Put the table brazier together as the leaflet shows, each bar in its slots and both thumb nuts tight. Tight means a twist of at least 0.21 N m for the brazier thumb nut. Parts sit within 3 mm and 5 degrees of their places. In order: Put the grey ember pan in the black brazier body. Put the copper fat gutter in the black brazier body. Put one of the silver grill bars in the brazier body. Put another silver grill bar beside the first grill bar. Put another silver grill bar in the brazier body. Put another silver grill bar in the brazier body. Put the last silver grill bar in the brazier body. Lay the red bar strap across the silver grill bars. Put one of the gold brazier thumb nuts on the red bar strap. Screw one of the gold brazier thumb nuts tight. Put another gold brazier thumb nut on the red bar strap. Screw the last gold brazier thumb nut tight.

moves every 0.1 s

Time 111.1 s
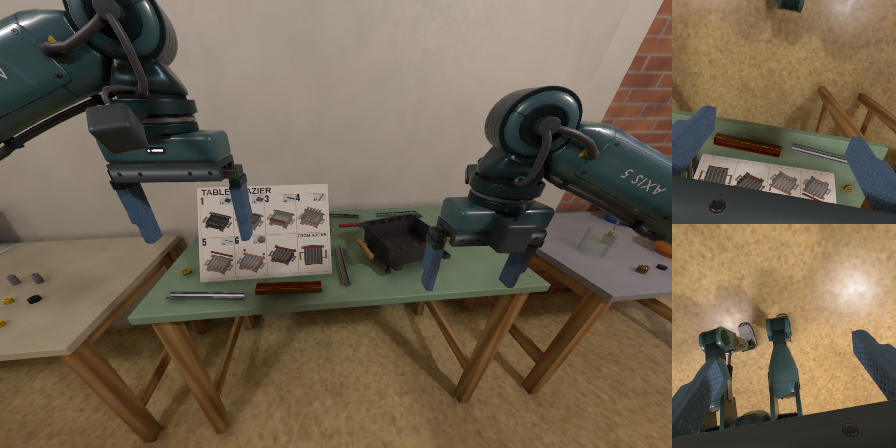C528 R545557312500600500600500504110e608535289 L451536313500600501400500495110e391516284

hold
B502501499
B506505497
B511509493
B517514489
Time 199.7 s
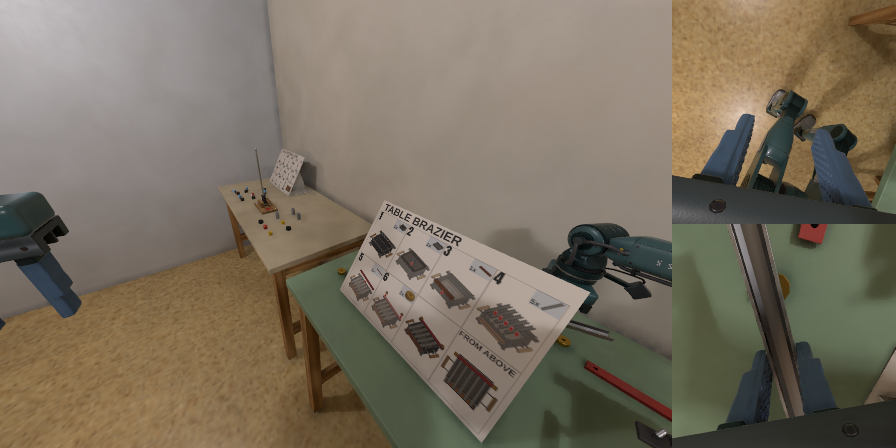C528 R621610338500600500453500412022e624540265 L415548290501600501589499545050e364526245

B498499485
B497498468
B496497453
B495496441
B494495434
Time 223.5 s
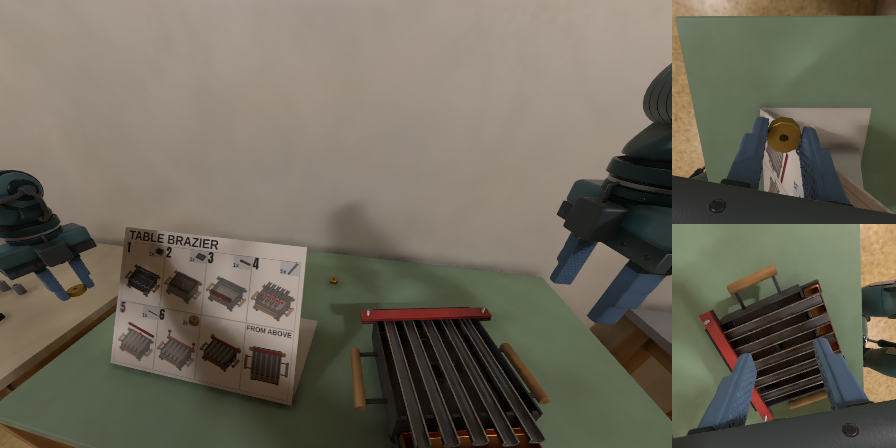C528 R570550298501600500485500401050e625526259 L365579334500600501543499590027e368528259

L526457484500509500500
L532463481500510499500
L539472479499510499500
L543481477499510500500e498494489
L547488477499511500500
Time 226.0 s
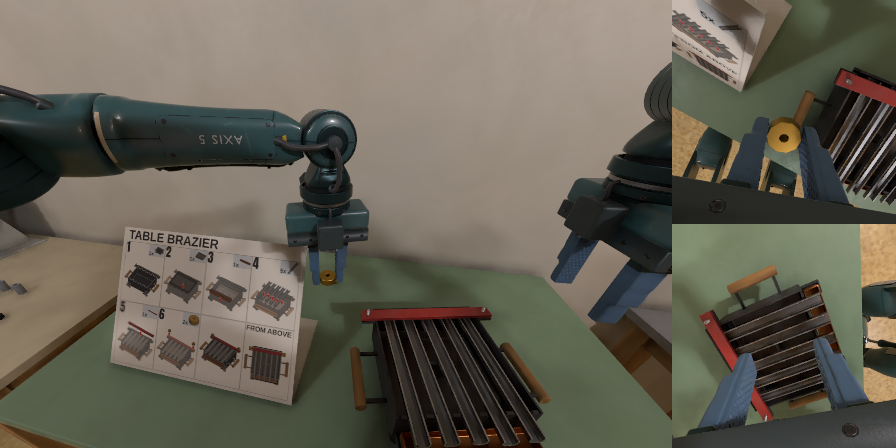C528 R570549298501600500485500401050e625526259 L495561321500600500599500515027e425505296

L546518522500507499500
L540528521500507500500
L529533516501506500500
L516531510501505499500
L506523504
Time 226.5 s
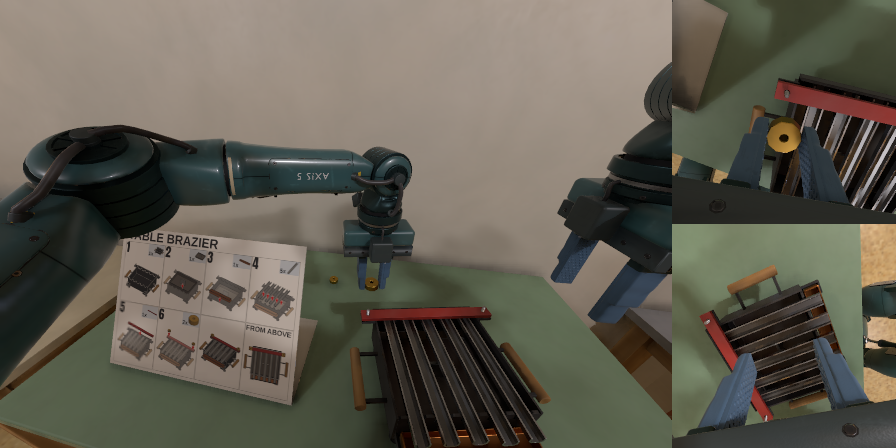C528 R570549298501600500485500401050e624526259 L513574330500600500600500503027e444515301

L501511501
L501503500
hold
hold
L499511502
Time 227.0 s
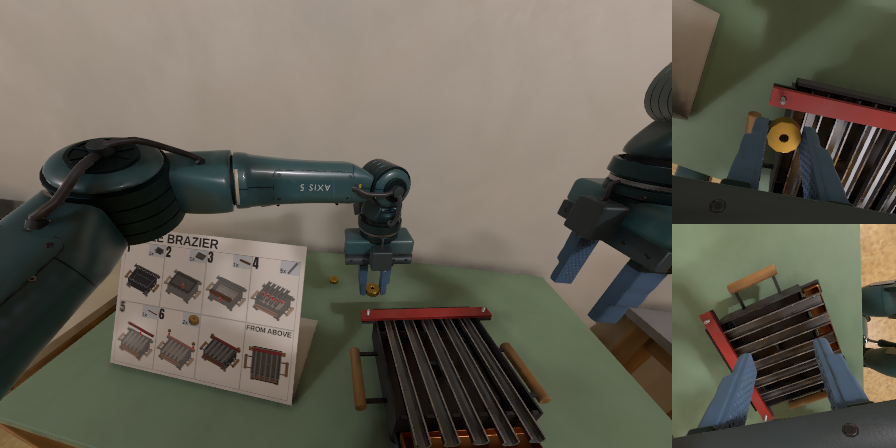C528 R570549298501600500485500401050e625526259 L514578330501600501600499502027e444516302

L498523504
L498527503
L499523501
L500516500
L500512500
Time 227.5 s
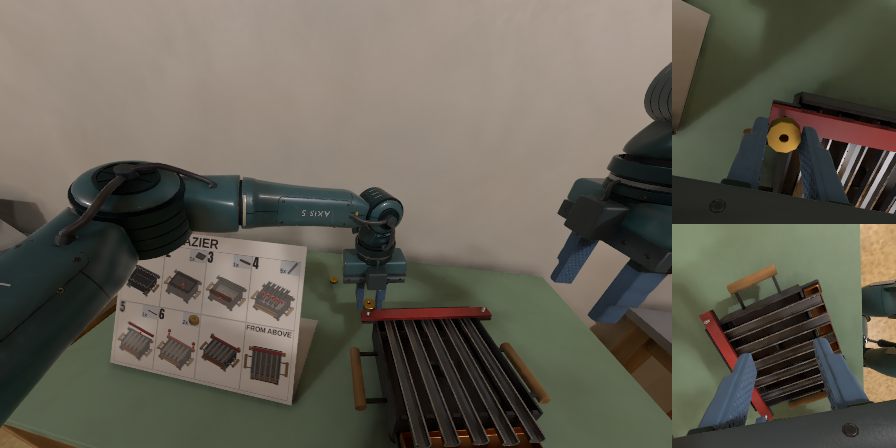C528 R570549298501600500485500401050e625526259 L513590332500600500600500502027e444522304

L500510500
L500509500
L500505500
hold
hold
L500502500499522500500
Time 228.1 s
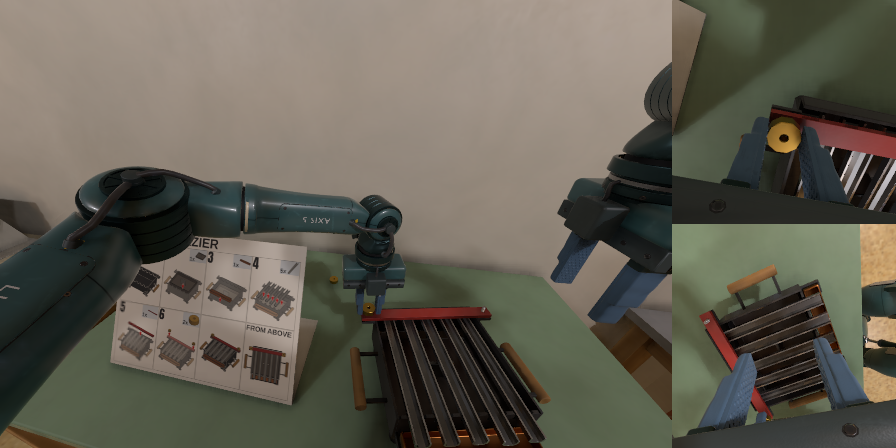C528 R570549298501600500485500401050e625526259 L513592332500600501600500502027e445524304

L500502500500544500500
L500502500500554500500
L500501500500555500500
L500501500500555500500
L500501500500555500500e499504501
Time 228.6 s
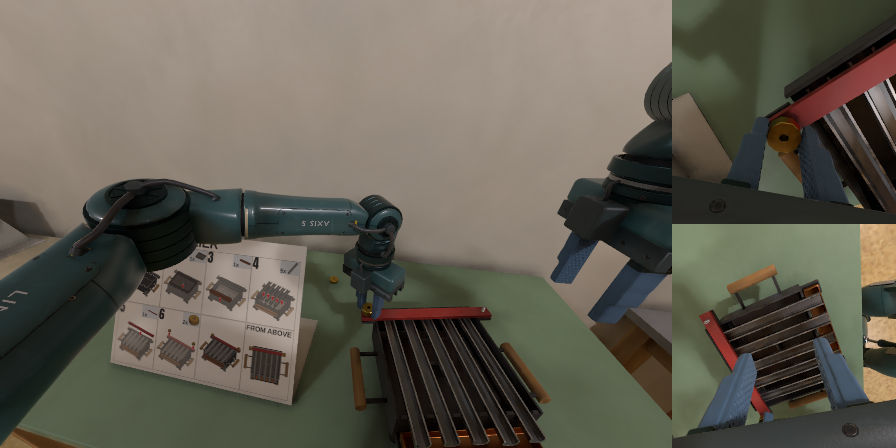C528 R570549298501600500485500401050e625526259 L513592332500600501562500422027e444528305

L500502500499555500500
L500502500499555500500
L500501500500555500500
L500501500500554499500
L500501500499554500500
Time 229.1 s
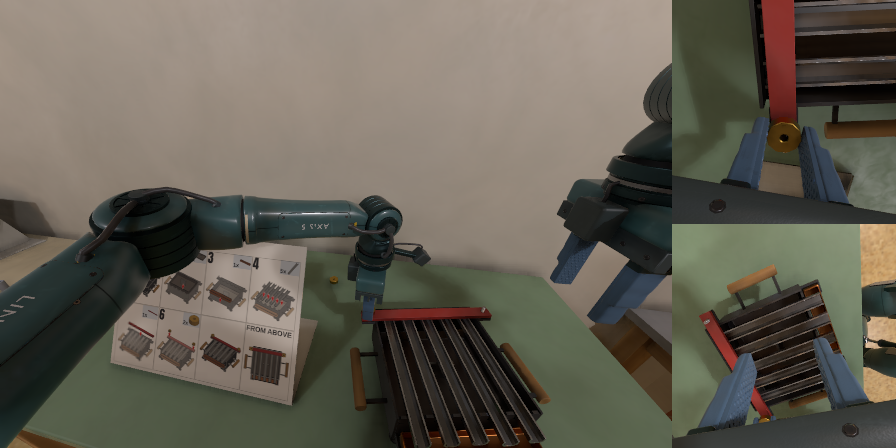C528 R570550298501600500485500401050e625526259 L513593332500600501467501406027e443531306

L500501500500555500500
L500501500500555500500
L500501500499554500500
L500501500499554500500
L500501500500555500500
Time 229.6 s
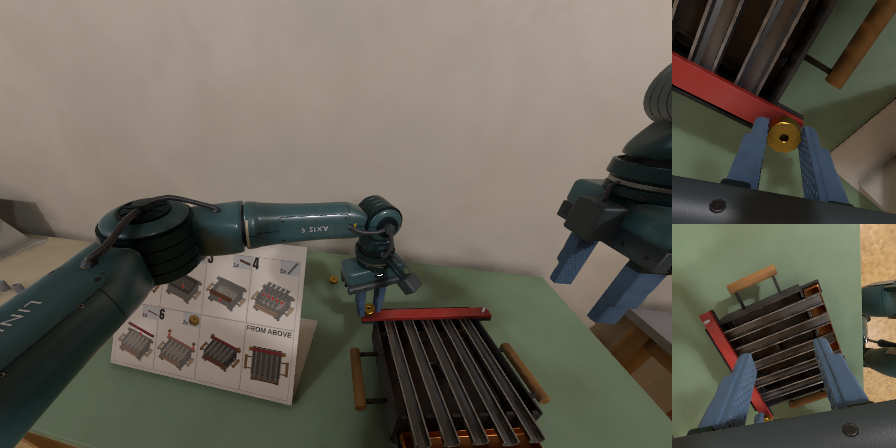C528 R570550298501600500485500401050e625526259 L513593332500600500402500478027e443533306

L500501500500555500500
L500501500499554500500
L500501500499554500500
L500501500500548500515
L500501500500510500508
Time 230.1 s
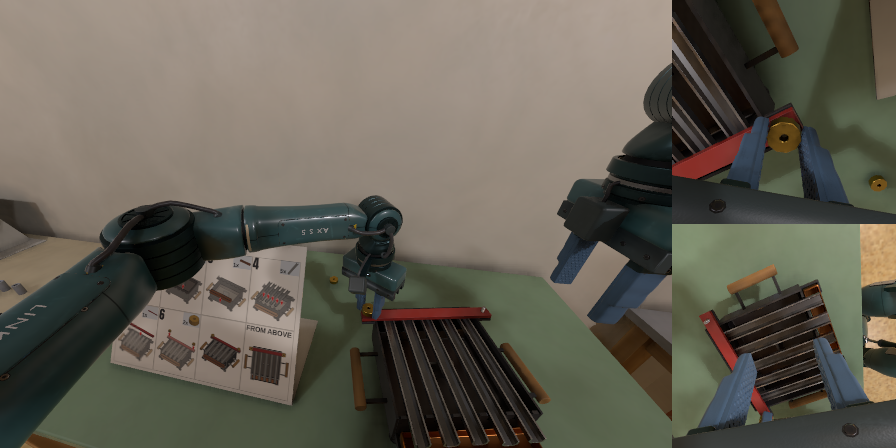C528 R570550298501600500485500401050e625526259 L513593332500600501427500569028e443535306

L500501500500470500500
L500500500500450500500e499494499
L500500500500447500500
L500500500500447500500
L500500500500446500500
